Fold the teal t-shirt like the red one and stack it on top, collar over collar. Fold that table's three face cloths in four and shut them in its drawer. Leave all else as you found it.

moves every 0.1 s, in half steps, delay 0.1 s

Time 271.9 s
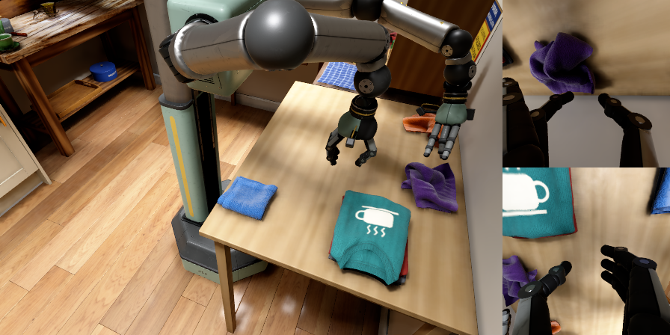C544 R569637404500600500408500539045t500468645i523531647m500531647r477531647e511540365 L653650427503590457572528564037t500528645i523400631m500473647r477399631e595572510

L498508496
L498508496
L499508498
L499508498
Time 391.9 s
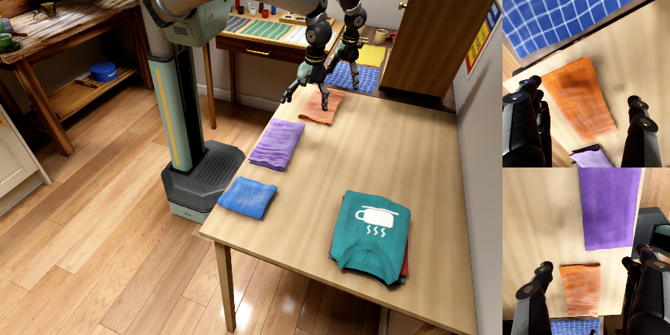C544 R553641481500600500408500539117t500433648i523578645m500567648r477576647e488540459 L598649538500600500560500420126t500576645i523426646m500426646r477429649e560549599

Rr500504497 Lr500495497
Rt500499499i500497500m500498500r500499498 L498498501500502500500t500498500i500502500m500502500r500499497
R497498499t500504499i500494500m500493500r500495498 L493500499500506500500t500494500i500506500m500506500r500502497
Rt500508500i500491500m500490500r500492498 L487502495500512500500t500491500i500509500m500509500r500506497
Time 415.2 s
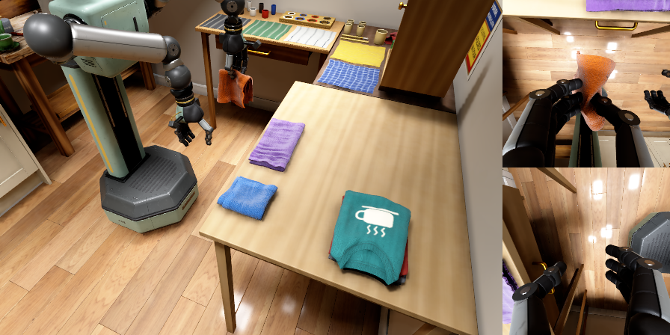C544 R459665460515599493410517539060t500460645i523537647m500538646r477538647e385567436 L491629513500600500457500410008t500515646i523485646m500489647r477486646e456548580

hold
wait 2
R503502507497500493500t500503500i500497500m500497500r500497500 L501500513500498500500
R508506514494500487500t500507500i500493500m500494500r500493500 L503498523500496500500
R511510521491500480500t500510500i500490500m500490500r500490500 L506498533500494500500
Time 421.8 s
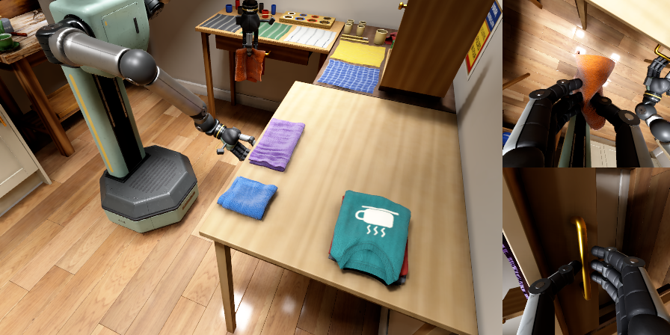C544 R510693475586534462468594513014t500483645i523517646m500515647r477514647e422599462 L505629560500600500494500400008t500515646i523485646m500489647r477486646e462546621

Rt500500499i500496501m500495500r500494500
Rt500499500i500495500m500494500r500499499
Ri500494500m500499500
Ri500494500
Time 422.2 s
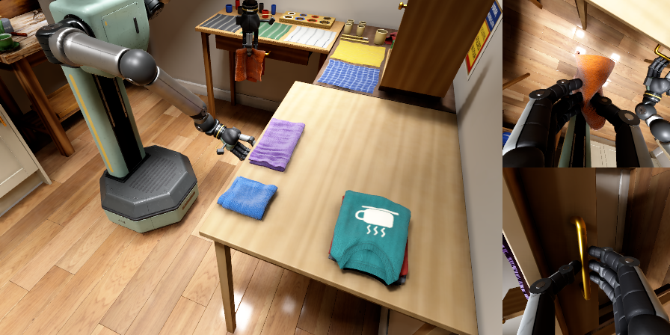C544 R510693475586535462468594513009t500483645i523512647m500510647r477510648e422599462 L505629560500600500494500400008t500515646i523485646m500489647r477486646e462546621

Ri500494500
Rt500507498i500497498m500494498r500496499
Rt500515494i500493496m500489496r500491497
Rt500523489i500489494m500486494r500487495
Rt500522489i500488494m500486494
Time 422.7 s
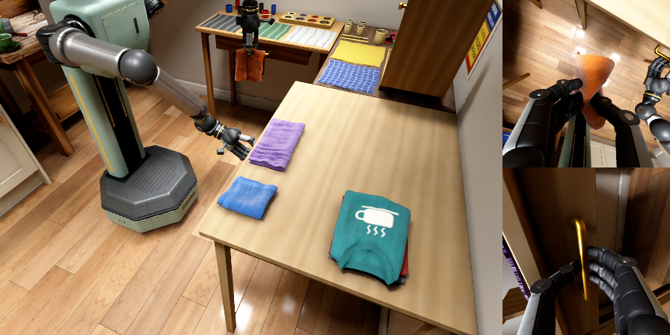C544 R510693475586535462468594513006t500485645i523509647m500509647r477509646e422599462 L505629560500600500494500400008t500515646i523485646m500489647r477486646e462546621

Rt500522489i500487494m500486494r500488495
hold
hold
hold
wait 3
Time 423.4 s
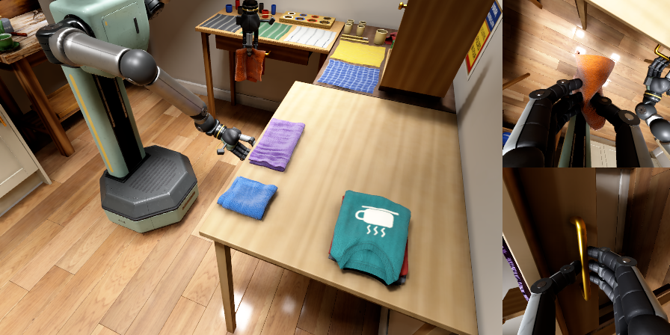C544 R510693475586535462468594513005t500486645i523509647m500508647r477509646e422599462 L505629560500600500494500400008t500515646i523485646m500489647r477486646e462546621

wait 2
R491496504
R484496507
R473496512
R463496516
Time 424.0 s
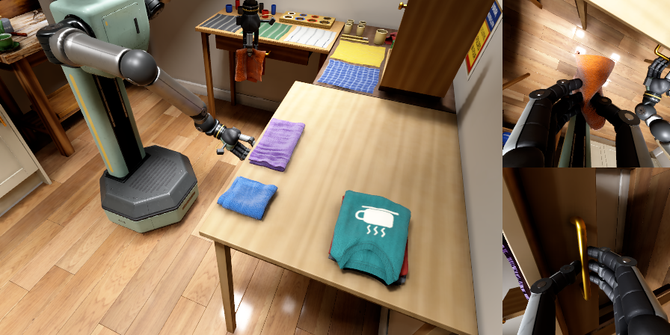C544 R510693475586534462468594513006t500485645i523509647m500509647r477509646e422599462 L505629560499600500494500400008t500515646i523485646m500489647r477486646e462546621

R460496518 L494496501499500498500
R462496517
R462496517
R462496517
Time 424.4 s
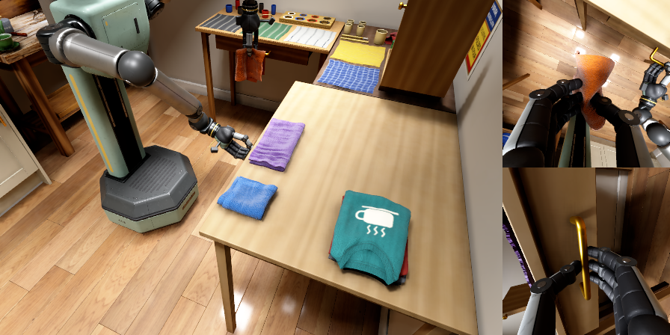C544 R503693478586534462468594513006t500486645i523509647m500509647r477509647e421599460 L505629560500600500494500400008t500515646i523485646m500489647r477486646e462546622

R462496517
R462496517
R462496517
R461496515
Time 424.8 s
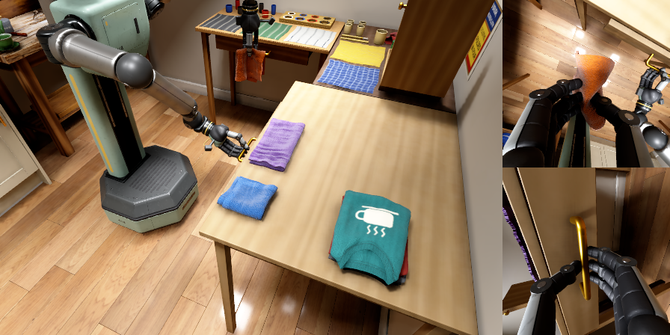C544 R497693480586534462468594513006t500486645i523509647m500509647r477509647e420600458 L505629560500600500494500400008t500515646i523485646m500489647r477486646e462546622

R461496515
R461496515
R462496517
R462496517
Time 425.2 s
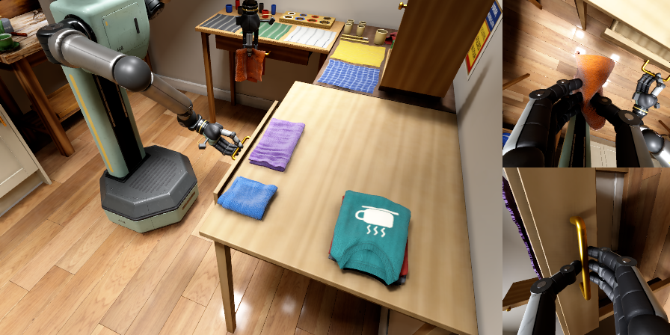C544 R491693483586535462468594513006t500486645i523509647m500509647r477509647e418602456 L505629560500600500494500400008t500515646i523485646m500489647r477486646e462546622

R461496515
R461496515
R461496515
R461496515
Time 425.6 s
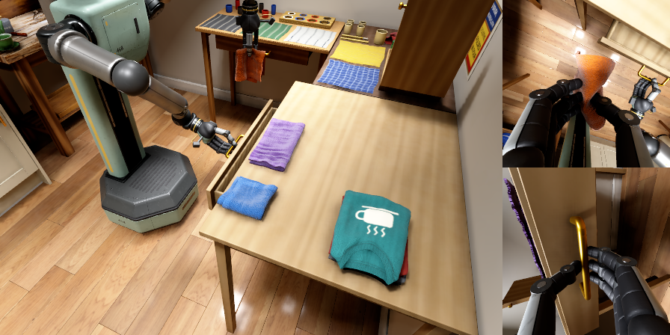C544 R486693485586535462468594513006t500486645i523509647m500509647r477509647e417604455 L505629560500600500494500400008t500515646i523485646m500489647r477486646e462546622

R461496515
R461496515
R461496515
R461496515
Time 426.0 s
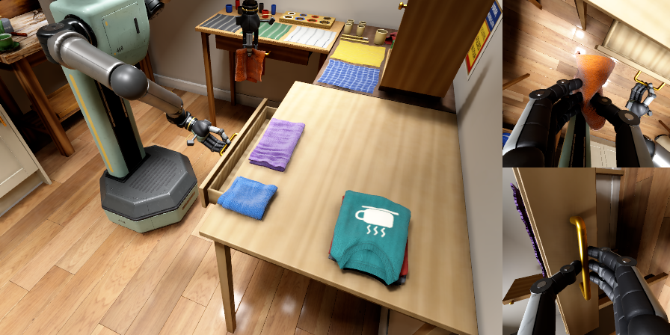C544 R480694488586535462468594513006t500486645i523509647m500509647r477509647e415606453 L505629560500600500494500400008t500515646i523485646m500489647r477486646e462546622

R461496515
R461496515
R461496515
R463496514
